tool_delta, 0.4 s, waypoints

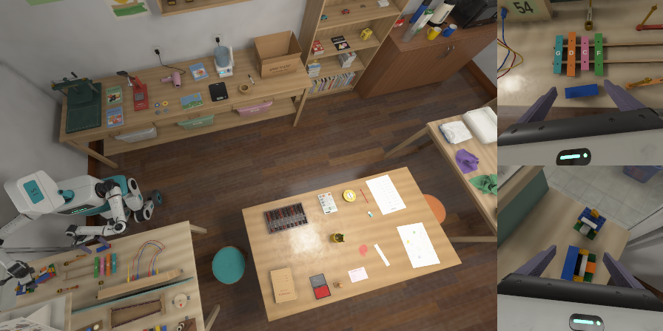R -1534 1572 -230, -40 86 -31, -61 0 79, 118. L -1157 1629 -37, 18 87 -45, -93 0 -37, 118. Base. Camera 1698, -2 93 36, 100 2 0

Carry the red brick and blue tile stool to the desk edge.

R614529595473500546500 L500500500500500500500
